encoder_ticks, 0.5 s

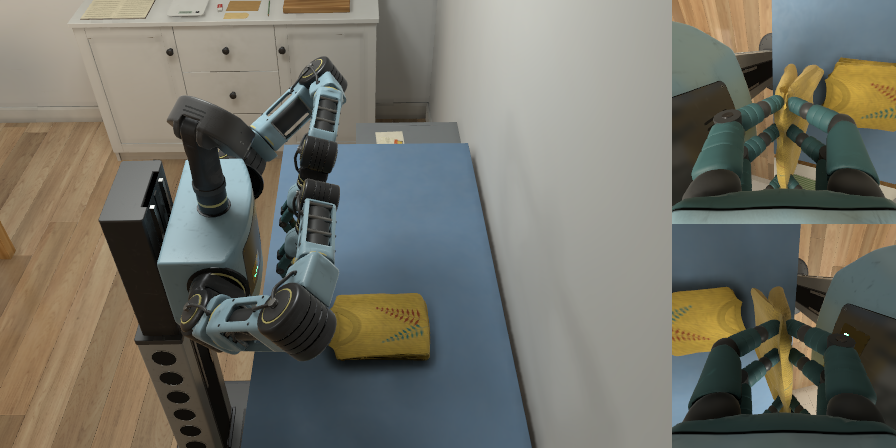R joints 135 35 -98 130 -34 83 87, 215 -73 295, -26 0 -96, -96 0 26, 1, tips 19 -10 128, 19 8 129, -19 10 129, -19 -9 129. L joints 123 36 -87 131 -41 88 95, 213 67 293, -26 0 -97, 97 0 -26, 1, tips 17 10 129, 19 -8 129, -19 -10 130, -19 9 129. Torso joints 655. Base. Camera 328 -974 1290, -2 73 -69, 100 0 -3
3582,2451,937,3524,1656,2996,3039,1,19,-10,128,19,8,129,-19,10,129,-19,-9,129,3444,2461,1061,3536,1586,3053,3128,1,17,10,129,19,-8,129,-19,-10,130,-19,9,129,655,0,0,2048

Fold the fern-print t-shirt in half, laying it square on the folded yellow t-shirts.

3582,2456,937,3526,1655,2997,3036,0,18,10,117,19,-22,108,-19,-22,107,-19,24,106,3444,2457,1060,3533,1586,3052,3131,0,18,-10,117,19,24,106,-19,24,106,-19,-24,106,655,3,-11,2049
